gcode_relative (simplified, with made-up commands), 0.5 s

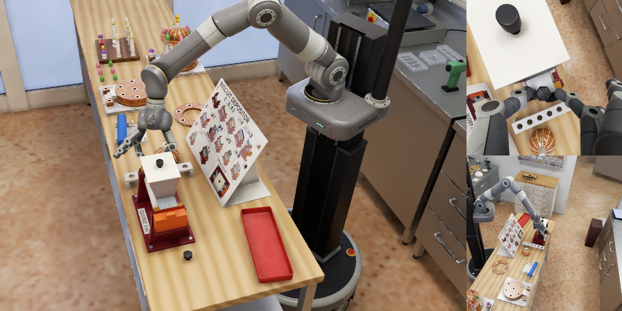R 655 -209 193, 28 25 -93, 66 -75 0, 40, tips 0 -33 176, 30 116 164, 0 30 178, -30 113 167. Base. Camera 1413 928 1333, -54 -55 -64, -74 67 5

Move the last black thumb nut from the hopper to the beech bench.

G91 G1 X-0.4 Y-0.5 Z-0.4 A0.2 B0.2 C-6.0 S40.0
M100 (index) 0.0 3.3 -3.0
M100 (ring) 0.0 8.9 -7.6
